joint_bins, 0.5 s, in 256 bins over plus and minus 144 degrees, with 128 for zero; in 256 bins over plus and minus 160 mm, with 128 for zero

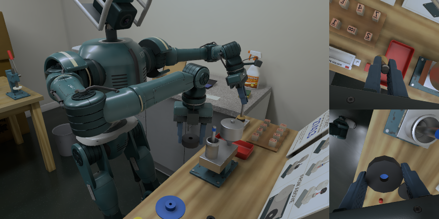R joints 93 23 -85 100 -86 96 -46, 426 -45 178, -1 0 -100, 83 55 -1, 55. L joints 84 67 -71 120 -106 92 59, 462 299 207, 39 7 -92, 16 -99 -1, 11. Torso joints 441. Base. Camera 738 -570 573, -56 71 -43, 78 62 1

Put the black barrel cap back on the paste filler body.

133 116 130 108 130 132 115 104 128 128 128 128 128 128 128 1 127 128 128 128
